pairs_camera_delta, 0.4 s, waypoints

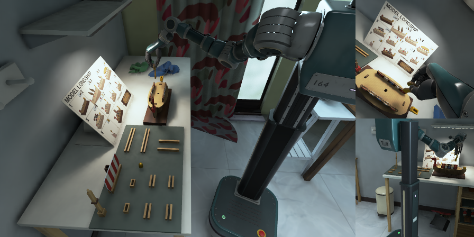R -125 -290 1007, 0 78 62, -100 3 -3, 0, tips 17 43 123, 22 59 124, 4 57 122, -12 67 121, -27 69 110. Base. Camera 695, 1 -75 -67

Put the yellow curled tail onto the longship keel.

position x=+26 y=-49 z=+74 rotation rx=-0.1 ry=-0.4 rz=-0.4 grip=-1 thumb thumb_x=+1 thumb_y=+17 thumb_z=-7 index index_x=-1 index_y=-8 index_z=-3 middle middle_x=+0 middle_y=-7 middle_z=-3 ring ring_x=+0 ring_y=+0 ring_z=+0 little little_x=+0 little_y=+0 little_z=+0 | base forward=+0 left=+0 turn_left=+0.0
